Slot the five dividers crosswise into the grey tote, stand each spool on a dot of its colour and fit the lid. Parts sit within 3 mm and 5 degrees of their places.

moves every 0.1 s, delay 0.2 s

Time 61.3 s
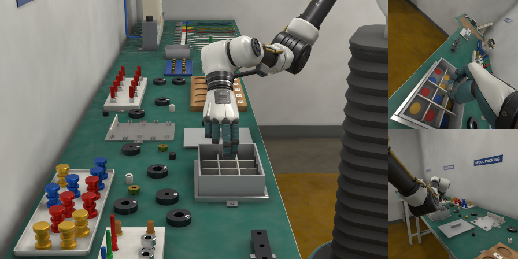C520 R513615538500600491501491400013t515533624i524561625m506561625r490541565l478540558e561580626

R467498538500521500500
R466498537500521500500
R466498537500521500500
R466498537500521501500
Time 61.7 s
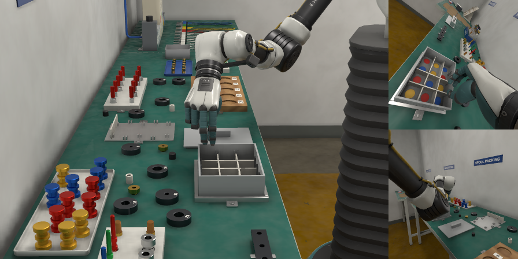C520 R502613550498600491478491403013t515533624i524561625m506561625r490540566l479539560e556581638

R467499537500521501500
R467500537501521500500
R467500537500521500500
R467500537500521500500
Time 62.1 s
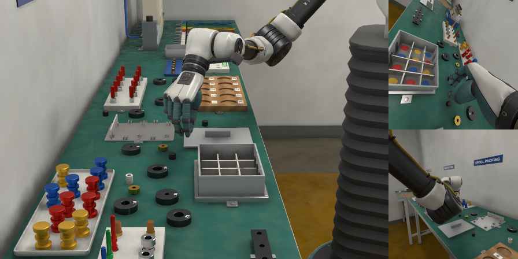C520 R489613564496600492452491413013t515533624i524561625m506561625r490540566l479539560e552579651

R467500537500521501500
R466500537501521501500
R466500537501521501500
R467499537500521500500
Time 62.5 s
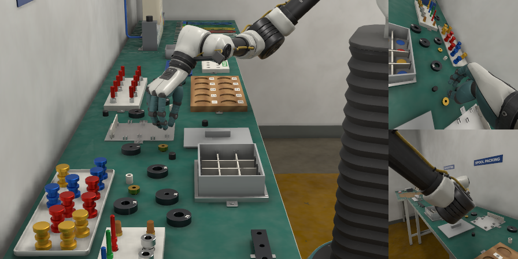C520 R476613578494600493430491429013t515533624i524561625m506561625r490540566l479539560e548576659

R467499537500521500500
R467500538500521500500
R467500537500521501500
R466500537500521501500
